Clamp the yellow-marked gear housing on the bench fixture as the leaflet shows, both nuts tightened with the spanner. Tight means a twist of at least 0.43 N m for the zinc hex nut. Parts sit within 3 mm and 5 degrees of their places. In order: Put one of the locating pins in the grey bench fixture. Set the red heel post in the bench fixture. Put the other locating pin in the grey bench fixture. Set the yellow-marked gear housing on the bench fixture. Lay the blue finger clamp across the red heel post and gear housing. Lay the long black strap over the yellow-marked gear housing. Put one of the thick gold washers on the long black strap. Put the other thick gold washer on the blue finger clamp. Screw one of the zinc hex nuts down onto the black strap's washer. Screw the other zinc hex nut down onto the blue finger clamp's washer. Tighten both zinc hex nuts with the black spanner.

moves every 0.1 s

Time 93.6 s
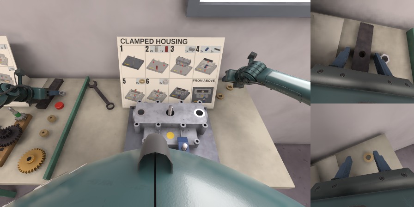C552 R594628386513576563598500481058e611563285 L369638378505571570600500492066e382563276 E500552

hold
L500500500500500500460
L500500500500500500460
L500500500500500500460
L500500500500500500460
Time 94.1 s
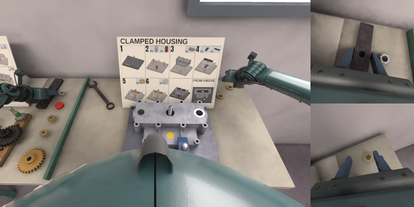C552 R594628386513576563598500481058e611563285 L369638378505571570600500492043e382563276 E500552

L500500500500500500460
L500500500500500500490
L500500500500500500490
L500500500500500500490
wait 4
L502487500500501500500
